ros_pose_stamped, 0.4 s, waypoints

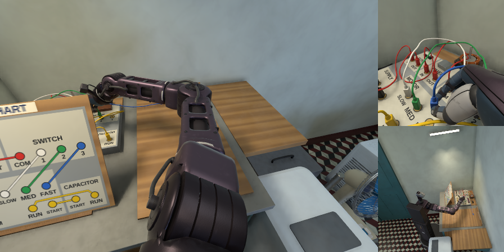R 525 -480 93, 38 55 -75, 80 -59 -3, 1, tips 10 29 104, 15 48 105, 6 38 53, -9 36 47, -19 35 43. Base. Head -80 42. Camera 65 -86 484, 13 -73 -67, -98 -17 0
pose: {position: {x: 0.5248, y: -0.4800, z: 0.0931}, orientation: {x: -0.837, y: -0.416, z: -0.311, w: 0.172}}
gripper: {position: 0.0013}
thumb: {thumb_x: 0.0100, thumb_y: 0.0292, thumb_z: 0.1040}
index: {index_x: 0.0150, index_y: 0.0479, index_z: 0.1053}
middle: {middle_x: 0.0056, middle_y: 0.0382, middle_z: 0.0525}
ring: {ring_x: -0.0088, ring_y: 0.0364, ring_z: 0.0471}
little: {little_x: -0.0185, little_y: 0.0348, little_z: 0.0425}
base: {forward: 0.0000, left: 0.0000, turn_left: 0.000}
head: {pan: -1.396, tilt: 0.734}

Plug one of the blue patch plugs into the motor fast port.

pose: {position: {x: 0.5248, y: -0.4801, z: 0.0932}, orientation: {x: -0.837, y: -0.412, z: -0.312, w: 0.178}}
gripper: {position: 0.0005}
thumb: {thumb_x: 0.0147, thumb_y: 0.0439, thumb_z: 0.0990}
index: {index_x: 0.0163, index_y: 0.0330, index_z: 0.0992}
middle: {middle_x: 0.0056, middle_y: 0.0383, middle_z: 0.0525}
ring: {ring_x: -0.0091, ring_y: 0.0358, ring_z: 0.0469}
little: {little_x: -0.0182, little_y: 0.0348, little_z: 0.0425}
base: {forward: -0.0006, left: -0.0003, turn_left: 0.000}
head: {pan: -1.388, tilt: 0.734}
